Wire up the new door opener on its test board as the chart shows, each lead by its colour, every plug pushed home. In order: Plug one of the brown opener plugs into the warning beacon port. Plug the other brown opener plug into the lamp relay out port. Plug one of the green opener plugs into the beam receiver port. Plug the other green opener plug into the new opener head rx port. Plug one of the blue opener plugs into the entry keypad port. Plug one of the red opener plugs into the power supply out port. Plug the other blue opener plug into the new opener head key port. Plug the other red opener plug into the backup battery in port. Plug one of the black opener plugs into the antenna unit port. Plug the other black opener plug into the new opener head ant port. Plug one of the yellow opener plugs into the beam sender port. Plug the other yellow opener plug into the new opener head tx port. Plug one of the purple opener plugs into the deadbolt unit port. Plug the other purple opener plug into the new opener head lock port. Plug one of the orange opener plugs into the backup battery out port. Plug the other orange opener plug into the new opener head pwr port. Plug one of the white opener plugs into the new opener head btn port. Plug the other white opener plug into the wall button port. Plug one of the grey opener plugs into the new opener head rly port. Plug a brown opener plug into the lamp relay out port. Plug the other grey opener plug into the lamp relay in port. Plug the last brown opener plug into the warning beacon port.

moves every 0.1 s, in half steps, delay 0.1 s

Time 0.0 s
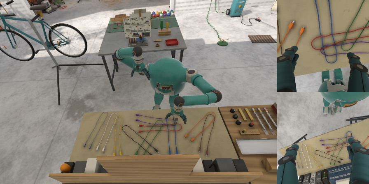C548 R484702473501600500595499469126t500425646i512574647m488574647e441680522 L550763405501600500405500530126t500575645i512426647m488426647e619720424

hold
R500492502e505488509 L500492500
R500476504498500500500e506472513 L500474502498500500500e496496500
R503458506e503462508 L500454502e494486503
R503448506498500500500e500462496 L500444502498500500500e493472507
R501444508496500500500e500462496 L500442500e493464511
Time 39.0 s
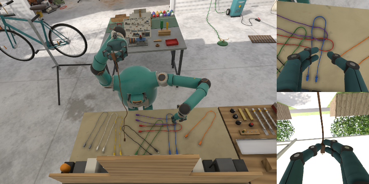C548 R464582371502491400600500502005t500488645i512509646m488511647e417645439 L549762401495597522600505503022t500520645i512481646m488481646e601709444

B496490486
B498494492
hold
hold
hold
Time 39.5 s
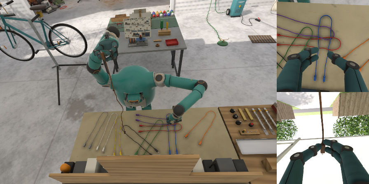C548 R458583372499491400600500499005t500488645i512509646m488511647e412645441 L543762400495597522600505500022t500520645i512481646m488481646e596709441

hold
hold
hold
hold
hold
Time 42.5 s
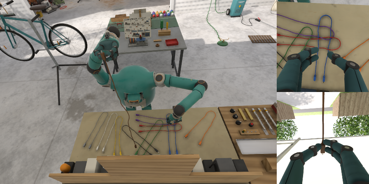C548 R458583372499491400600500499005t500488645i512509646m488511647e412645441 L543762400495597522600505500022t500520645i512481646m488481646e596709441

hold
hold
hold
hold
hold
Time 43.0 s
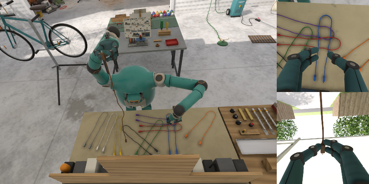C548 R458583372499491400600500499005t500488645i512509646m488511647e412645441 L543762400495597522600505500022t500520645i512481646m488481646e596709441

hold
hold
hold
hold
hold
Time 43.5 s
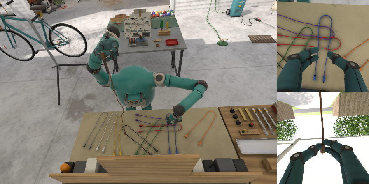C548 R458583372499491400600500499005t500488645i512509646m488511647e412645441 L543762400495597522600505500022t500520645i512481646m488481646e596709441

hold
hold
hold
hold
hold
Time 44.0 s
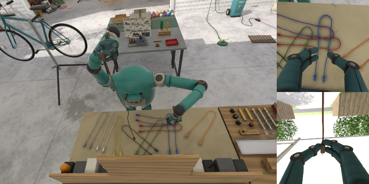C548 R458583372499491400600500499005t500488645i512509646m488511647e412645441 L543762400495597522600505500022t500520645i512481646m488481646e596709441

hold
hold
hold
hold
hold
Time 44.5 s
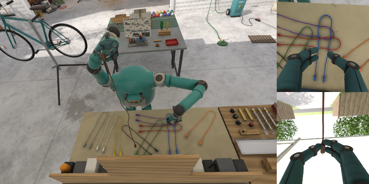C548 R458583372499491400600500499005t500488645i512509646m488511647e412645441 L543762400495597522600505500022t500520645i512481646m488481646e596709441

hold
hold
hold
hold
hold
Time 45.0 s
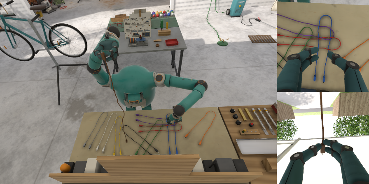C548 R458583372499491400600500499005t500488645i512509646m488511647e412645441 L543762400495597522600505500022t500520645i512481646m488481646e596709441

hold
hold
hold
hold
hold
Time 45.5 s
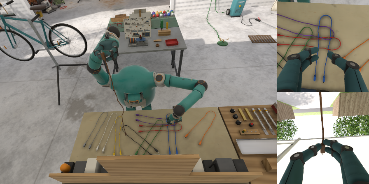C548 R458583372499491400600500499005t500488645i512509646m488511647e412645441 L543762400495597522600505500022t500520645i512481646m488481646e596709441

hold
hold
hold
hold
hold
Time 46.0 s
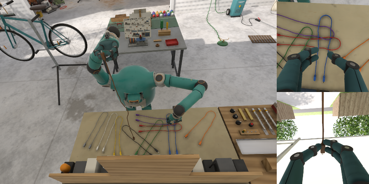C548 R458583372499491400600500499005t500488645i512509646m488511647e412645441 L543762400495597522600505500022t500520645i512481646m488481646e596709441

hold
hold
hold
hold
hold
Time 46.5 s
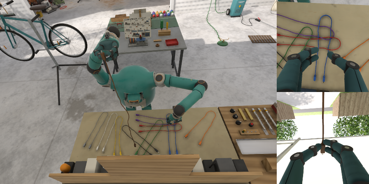C548 R458583372499491400600500499005t500488645i512509646m488511647e412645441 L543762400495597522600505500022t500520645i512481646m488481646e596709441

hold
hold
hold
hold
hold
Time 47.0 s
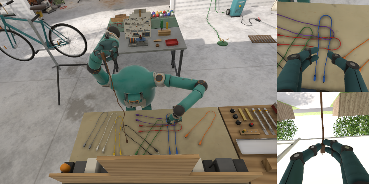C548 R458583372499491400600500499005t500488645i512509646m488511647e412645441 L543762400495597522600505500022t500520645i512481646m488481646e596709441

hold
hold
hold
hold
hold
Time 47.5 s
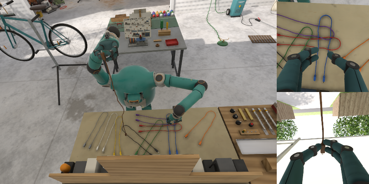C548 R458583372499491400600500499005t500488645i512509646m488511647e412645441 L543762400495597522600505500022t500520645i512481646m488481646e596709441

hold
hold
hold
hold
hold
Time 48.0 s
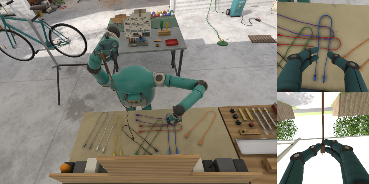C548 R458583372499491400600500499005t500488645i512509646m488511647e412645441 L543762400495597522600505500022t500520645i512481646m488481646e596709441

hold
hold
hold
hold
hold
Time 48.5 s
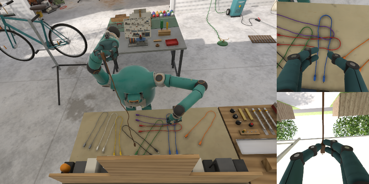C548 R458583372499491400600500499005t500488645i512509646m488511647e412645441 L543762400495597522600505500022t500520645i512481646m488481646e596709441

hold
hold
hold
hold
hold
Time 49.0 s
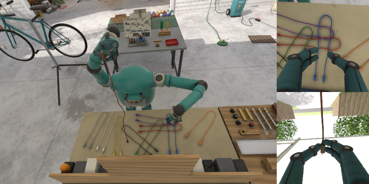C548 R458583372499491400600500499005t500488645i512509646m488511647e412645441 L543762400495597522600505500022t500520645i512481646m488481646e596709441

hold
hold
hold
hold
hold
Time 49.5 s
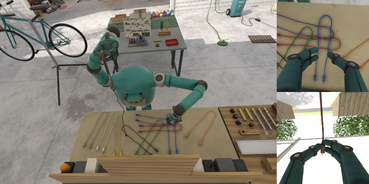C548 R458583372499491400600500499005t500488645i512509646m488511647e412645441 L543762400495597522600505500022t500520645i512481646m488481646e596709441

hold
hold
hold
hold
hold
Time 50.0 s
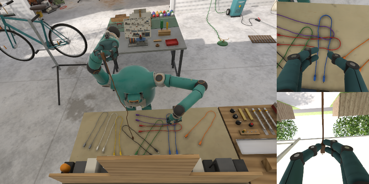C548 R458583372499491400600500499005t500488645i512509646m488511647e412645441 L543762400495597522600505500022t500520645i512481646m488481646e596709441

hold
hold
hold
hold
hold
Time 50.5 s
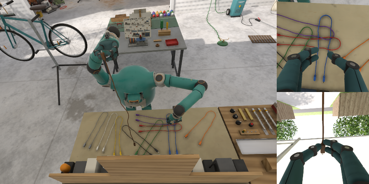C548 R458583372499491400600500499005t500488645i512509646m488511647e412645441 L543762400495597522600505500022t500520645i512481646m488481646e596709441

hold
hold
hold
hold
hold
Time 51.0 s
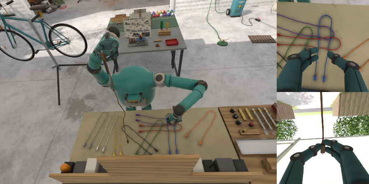C548 R458583372499491400600500499005t500488645i512509646m488511647e412645441 L543762400495597522600505500022t500520645i512481646m488481646e596709441

hold
hold
hold
hold
hold
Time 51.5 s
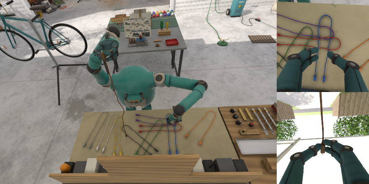C548 R458583372499491400600500499005t500488645i512509646m488511647e412645441 L543762400495597522600505500022t500520645i512481646m488481646e596709441

hold
hold
hold
hold
hold
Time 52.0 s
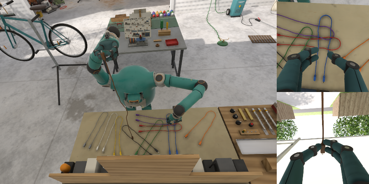C548 R458583372499491400600500499005t500488645i512509646m488511647e412645441 L543762400495597522600505500022t500520645i512481646m488481646e596709441

hold
hold
hold
hold
hold
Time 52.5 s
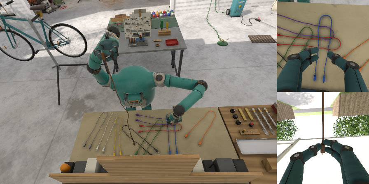C548 R458583372499491400600500499005t500488645i512509646m488511647e412645441 L543762400495597522600505500022t500520645i512481646m488481646e596709441

hold
hold
hold
hold
hold
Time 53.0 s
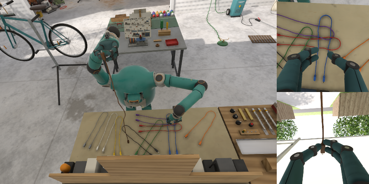C548 R458583372499491400600500499005t500488645i512509646m488511647e412645441 L543762400495597522600505500022t500520645i512481646m488481646e596709441

hold
hold
hold
hold
hold
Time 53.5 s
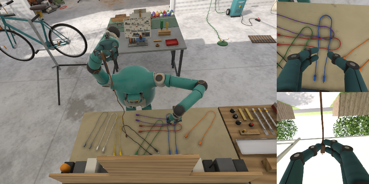C548 R458583372499491400600500499005t500488645i512509646m488511647e412645441 L543762400495597522600505500022t500520645i512481646m488481646e596709441

hold
hold
hold
hold
hold
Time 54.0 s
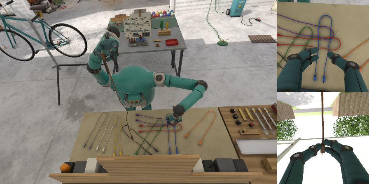C548 R458583372499491400600500499005t500488645i512509646m488511647e412645441 L543762400495597522600505500022t500520645i512481646m488481646e596709441

hold
hold
hold
hold
hold
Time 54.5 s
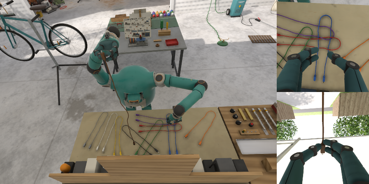C548 R458583372499491400600500499005t500488645i512509646m488511647e412645441 L543762400495597522600505500022t500520645i512481646m488481646e596709441

hold
hold
hold
hold
hold
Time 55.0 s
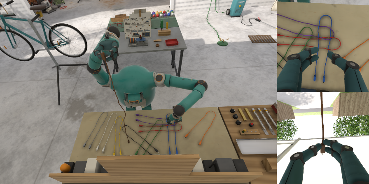C548 R458583372499491400600500499005t500488645i512509646m488511647e412645441 L543762400495597522600505500022t500520645i512481646m488481646e596709441

hold
hold
hold
hold
hold
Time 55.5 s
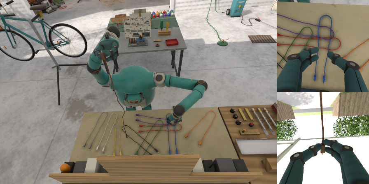C548 R458583372499491400600500499005t500488645i512509646m488511647e412645441 L543762400495597522600505500022t500520645i512481646m488481646e596709441

hold
hold
hold
hold
hold
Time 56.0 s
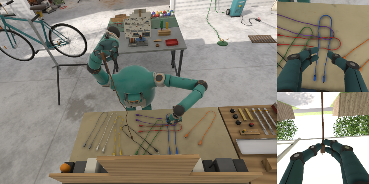C548 R458583372499491400600500499005t500488645i512509646m488511647e412645441 L543762400495597522600505500022t500520645i512481646m488481646e596709441

hold
hold
hold
hold
hold
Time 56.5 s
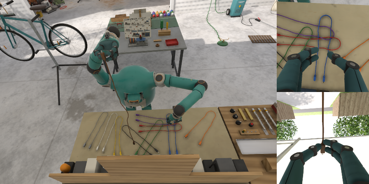C548 R458583372499491400600500499005t500488645i512509646m488511647e412645441 L543762400495597522600505500022t500520645i512481646m488481646e596709441

hold
hold
hold
hold
hold
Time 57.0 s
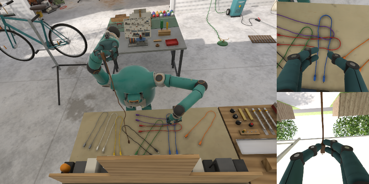C548 R458583372499491400600500499005t500488645i512509646m488511647e412645441 L543762400495597522600505500022t500520645i512481646m488481646e596709441

hold
hold
hold
hold
hold
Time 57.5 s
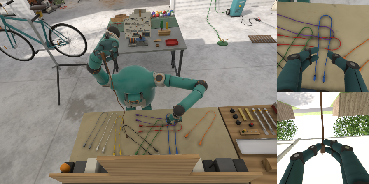C548 R458583372499491400600500499005t500488645i512509646m488511647e412645441 L543762400495597522600505500022t500520645i512481646m488481646e596709441

hold
hold
hold
hold
hold
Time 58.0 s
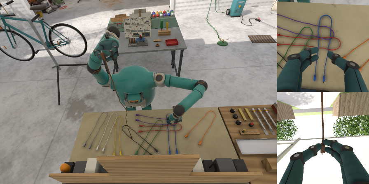C548 R458583372499491400600500499005t500488645i512509646m488511647e412645441 L543762400495597522600505500022t500520645i512481646m488481646e596709441

hold
hold
hold
hold
hold
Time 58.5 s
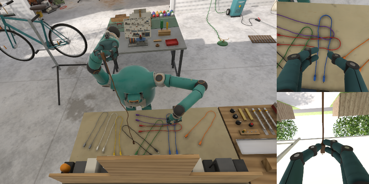C548 R458583372499491400600500499005t500488645i512509646m488511647e412645441 L543762400495597522600505500022t500520645i512481646m488481646e596709441

hold
hold
hold
hold
hold
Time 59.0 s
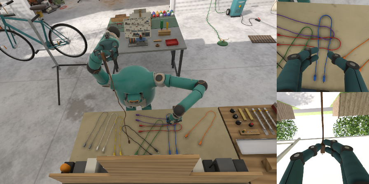C548 R458583372499491400600500499005t500488645i512509646m488511647e412645441 L543762400495597522600505500022t500520645i512481646m488481646e596709441

hold
hold
hold
hold
hold
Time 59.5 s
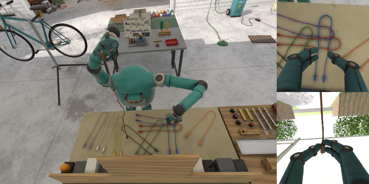C548 R458583372499491400600500499005t500488645i512509646m488511647e412645441 L543762400495597522600505500022t500520645i512481646m488481646e596709441

hold
hold
hold
hold
hold
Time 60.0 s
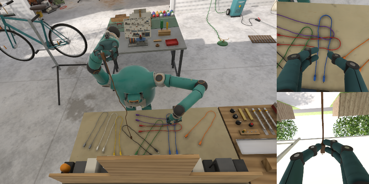C548 R458583372499491400600500499005t500488645i512509646m488511647e412645441 L543762400495597522600505500022t500520645i512481646m488481646e596709441

hold
hold
hold
hold
hold
